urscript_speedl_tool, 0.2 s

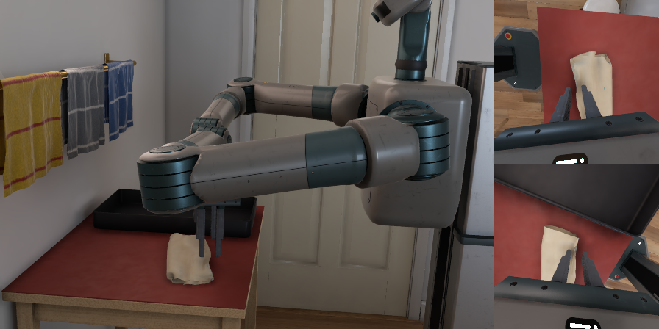R -89 497 1336, 1 100 -5, 99 0 13, 27. L -70 493 1212, -1 100 4, -99 0 -13, 26. Base. Camera 539, 1 23 97, 100 -3 0

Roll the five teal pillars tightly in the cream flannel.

speedl(in_tool([0.004, 0.000, 0.038, 0.00, 0.00, 0.00]), a=5) # right
rq_move(201) # right
speedl(in_tool([-0.007, -0.005, 0.052, 0.00, 0.00, 0.00]), a=5) # left
rq_move(204) # left
set_base([0.000, 0.000, 0.00])
